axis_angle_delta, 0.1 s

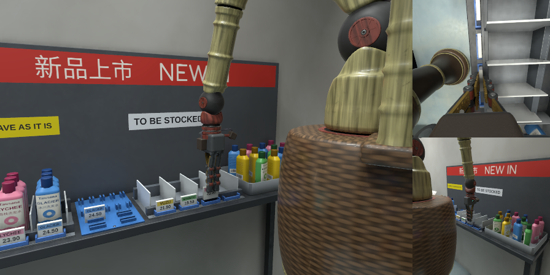R 476 -64 63, 0 0 -100, 91 -41 0, 8. Base. Camera -35 662 368, 58 -80 -16, -81 -59 0

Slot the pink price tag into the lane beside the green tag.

position: 0.0 0.0 -0.4; rotation: -0.21 -0.96 -0.18 0.1; gripper: 0.0
base: 0.0 0.0 0.0
